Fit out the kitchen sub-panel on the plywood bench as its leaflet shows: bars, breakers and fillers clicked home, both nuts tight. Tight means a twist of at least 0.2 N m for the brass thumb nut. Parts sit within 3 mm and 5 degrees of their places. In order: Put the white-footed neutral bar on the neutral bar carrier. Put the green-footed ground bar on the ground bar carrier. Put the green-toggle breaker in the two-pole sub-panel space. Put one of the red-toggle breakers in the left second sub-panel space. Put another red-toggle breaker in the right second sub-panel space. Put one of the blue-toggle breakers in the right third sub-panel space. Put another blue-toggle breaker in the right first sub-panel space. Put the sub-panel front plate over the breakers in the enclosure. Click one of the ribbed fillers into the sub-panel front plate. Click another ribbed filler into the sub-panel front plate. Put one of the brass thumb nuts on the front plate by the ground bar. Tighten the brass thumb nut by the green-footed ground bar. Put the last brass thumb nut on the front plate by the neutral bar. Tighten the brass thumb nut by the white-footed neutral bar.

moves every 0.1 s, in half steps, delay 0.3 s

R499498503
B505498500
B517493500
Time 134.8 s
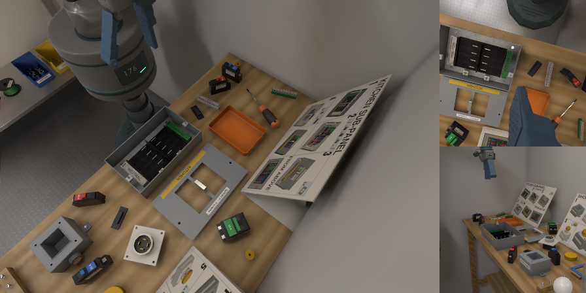C563 R461592363499600500565500576090e403497432

B531488499
B543483499
B548481499
B546482500
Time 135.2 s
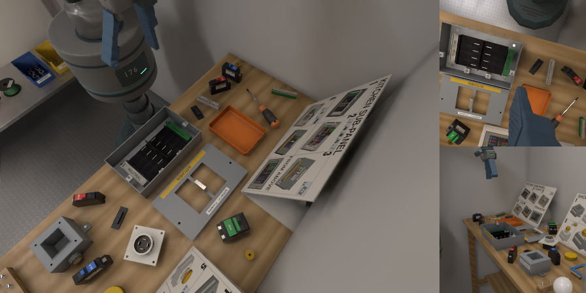C563 R463592360500600500565500576090e405497429

B536486500
B521491500
hold
hold
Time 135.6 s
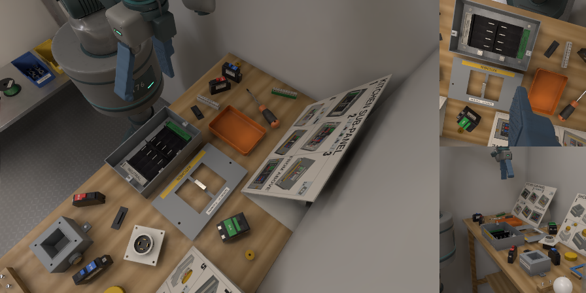C563 R473593340499600501565500576090e414497411

hold
hold
hold
hold
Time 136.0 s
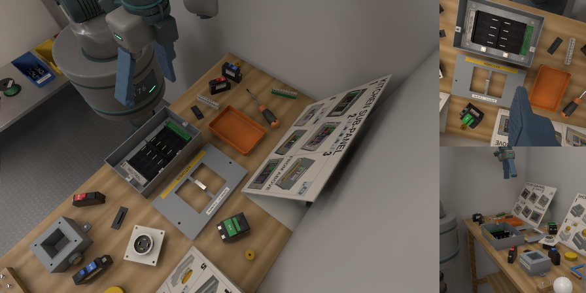C563 R473592338500600500565500576090e416497407

hold
R499498503
R498508501e503512496
R498526501e503528496
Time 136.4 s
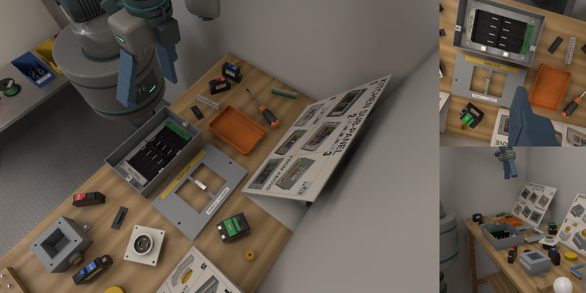C563 R474592338499600501565500576090e416497407

R499542503e503542496
R499546503e503546496
R499542503e503546496
R498532501e502540499
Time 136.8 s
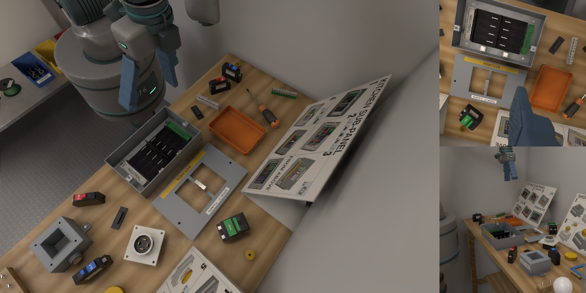C563 R474596338499600501565500576090e416500406

Re502524499
hold
hold
R499500503
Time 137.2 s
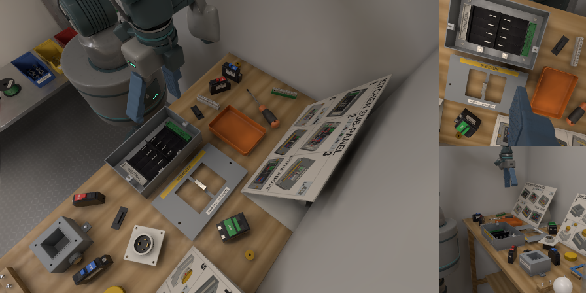C563 R474605338499600501565500576090e416510407

hold
R499500503
R500506512
R505514525502498499460
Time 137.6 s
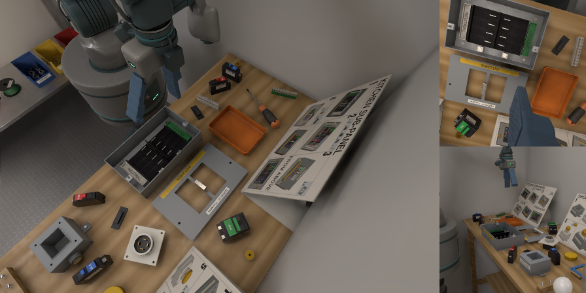C563 R474605338499600501565500576090e416510407

R512530546502496499460
R520546564503494496460
R525560582504492495460
R526566593504490495474
